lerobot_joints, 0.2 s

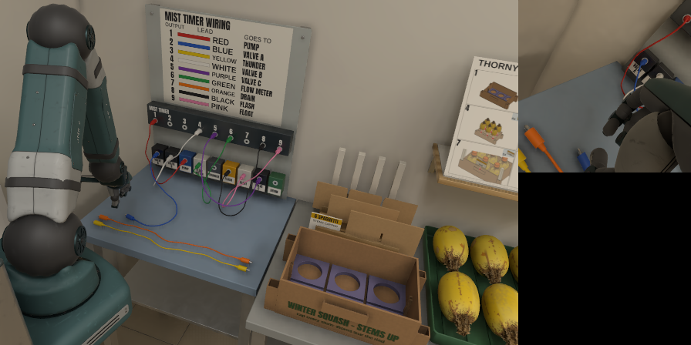R joints -34 30 135 -26 8, 428 269 81, 1 11 -99, 89 45 6, 9, tips 18 29 106, 18 64 108, 6 43 74. Torso joints 705. Camera -190 -500 779, 76 39 -52, 50 -86 9
{"j1.pos": -33.6, "j2.pos": 30.0, "j3.pos": 135.5, "j4.pos": -26.0, "j5.pos": 8.4, "grip.pos": 10, "thumb_x.pos": 17.7, "thumb_y.pos": 29.5, "thumb_z.pos": 106.2, "index_x.pos": 17.7, "index_y.pos": 64.0, "index_z.pos": 107.7, "middle_x.pos": 6.5, "middle_y.pos": 43.2, "middle_z.pos": 74.4, "t1.pos": 704.9}

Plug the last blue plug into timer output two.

{"j1.pos": -32.9, "j2.pos": 32.2, "j3.pos": 138.6, "j4.pos": -32.4, "j5.pos": 16.8, "grip.pos": 10, "thumb_x.pos": 17.7, "thumb_y.pos": 29.6, "thumb_z.pos": 106.3, "index_x.pos": 17.7, "index_y.pos": 64.1, "index_z.pos": 107.7, "middle_x.pos": 6.4, "middle_y.pos": 43.5, "middle_z.pos": 73.9, "t1.pos": 704.9}
